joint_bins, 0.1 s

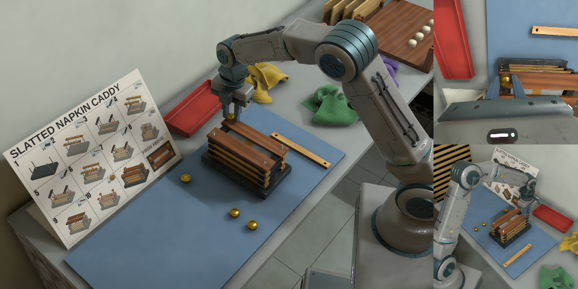R joints 10 34 -21 93 14 56 74, 556 -225 139, 0 0 -100, -95 32 0, 26. Torso joints 502. Base. Camera 350 760 1091, 17 -66 -73, -97 -24 0

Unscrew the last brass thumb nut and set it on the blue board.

136 126 138 129 123 126 89 0 128 128 128 128
